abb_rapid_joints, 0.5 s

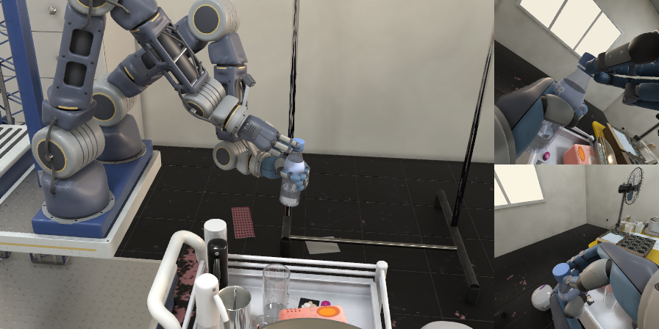R joints 17 12 33 139 47 -41 35, 682 -77 363, 70 40 -58, 50 -87 0, 8, tips 11 24 105, 21 51 107, 5 37 101, -8 34 53. L joints -3 47 17 129 -16 -82 80, 706 -102 294, 38 -92 1, -92 -38 0, 0, tips 16 -34 99, 16 -43 100, 4 -34 101, -9 -39 99. Torso joints 288. Camera 714 -1183 913, -10 87 -48, 99 12 0
T_ROB_R: MoveAbsJ [16.7,11.7,33.0,138.5,46.8,-40.6,35.5], vmax, fine, tool0;
T_ROB_R: g_MoveTo 7.7;
T_ROB_R: Set_thumb [11.1,23.7,104.8];
T_ROB_R: Set_index [21.4,50.9,107.3];
T_ROB_R: Set_middle [4.7,37.1,101.2];
T_ROB_R: Set_ring [-8.3,34.5,52.7];
T_ROB_L: MoveAbsJ [-2.7,46.7,16.6,129.0,-16.2,-81.7,80.0], vmax, fine, tool0;
T_ROB_L: g_MoveTo 0.0;
T_ROB_L: Set_thumb [15.5,-33.8,99.3];
T_ROB_L: Set_index [16.3,-43.3,99.6];
T_ROB_L: Set_middle [4.0,-34.2,101.2];
T_ROB_L: Set_ring [-9.5,-38.8,98.6];
Set_torso [287.6];

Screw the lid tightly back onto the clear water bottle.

T_ROB_R: MoveAbsJ [16.2,12.4,33.1,137.9,47.0,-41.4,35.2], vmax, fine, tool0;
T_ROB_R: g_MoveTo 0.0;
T_ROB_R: Set_thumb [16.8,33.7,102.8];
T_ROB_R: Set_index [18.6,38.0,103.2];
T_ROB_R: Set_middle [5.1,42.5,104.5];
T_ROB_R: Set_ring [-8.3,34.5,52.8];
T_ROB_L: MoveAbsJ [-3.6,46.7,16.7,129.4,-14.8,-82.8,78.2], vmax, fine, tool0;
T_ROB_L: Set_thumb [15.3,-70.8,73.3];
T_ROB_L: Set_index [16.9,-27.6,91.9];
T_ROB_L: Set_middle [5.0,-25.4,95.6];
T_ROB_L: Set_ring [-9.5,-38.8,99.6];
